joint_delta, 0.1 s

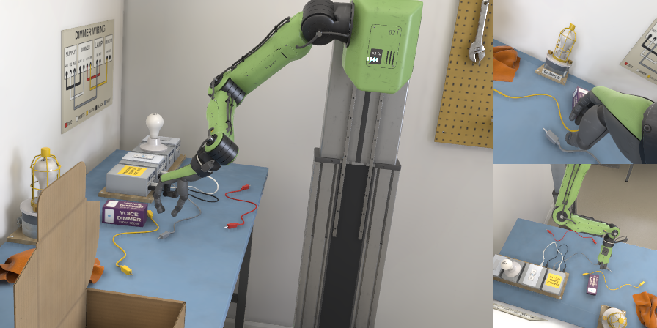R joints -25 45 103 -88 122, 271 -515 68, 10 -13 -99, -23 -97 10, 22, tips 15 28 124, 23 65 126, 7 65 126, -10 40 66. Torso joints 833. Base. Camera 1822 -226 701, -95 -6 -30, -9 99 9

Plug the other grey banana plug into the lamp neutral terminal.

R562457460426518499t500500500i500499500r500500500
